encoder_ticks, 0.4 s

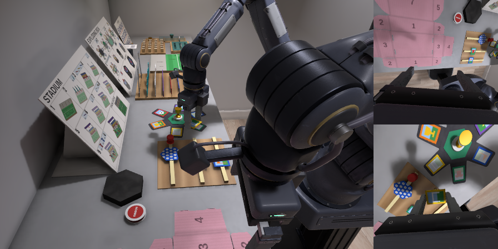R joints -5 29 19 108 -33 58 84, 415 -108 85, 0 0 -100, -65 -76 0, 49. L joints 20 5 0 84 -5 89 -21, 384 372 254, 0 -26 -96, 0 -96 26, 110. Torso joints 443. Base. Camera 491 612 567, -6 -82 -57, -100 7 1
1996,2378,2267,3274,1668,2704,3007,49,2279,2110,2047,3008,1996,3056,1813,110,443,0,0,2048

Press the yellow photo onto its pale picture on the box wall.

2133,2439,2318,3190,1602,2722,2565,47,2278,2109,2047,3006,1995,3059,1814,110,442,0,0,2048
